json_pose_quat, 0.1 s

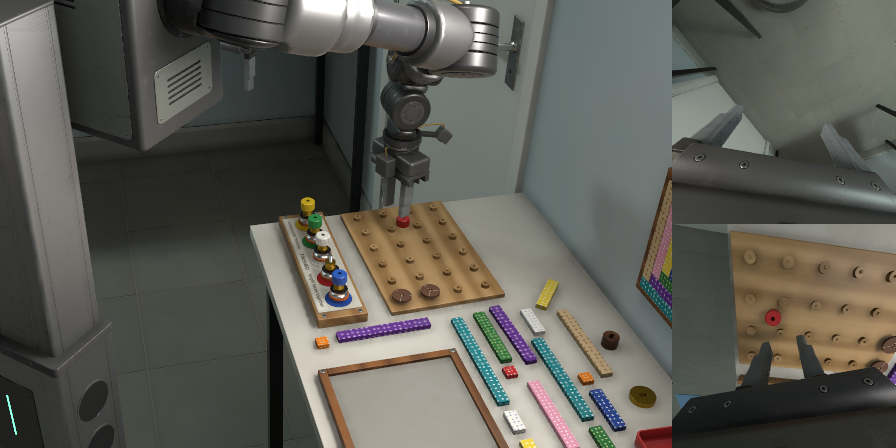R 526 -279 71, -1 0 -100, -43 -90 1, 35. L 633 172 171, 0 0 -100, 0 100 0, 110. Camera -801 -832 1010, 73 37 -57, 48 -88 3
{"right": {"position": [0.526, -0.279, 0.071], "rotation": [0.002, 0.975, -0.223, -0.005], "gripper": 0.035}, "left": {"position": [0.633, 0.172, 0.171], "rotation": [0.000, 0.000, 1.000, 0.000], "gripper": 0.110}}

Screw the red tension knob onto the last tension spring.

{"right": {"position": [0.555, -0.283, 0.065], "rotation": [-0.001, 0.965, -0.261, -0.002]}, "left": {"position": [0.633, 0.172, 0.170]}}
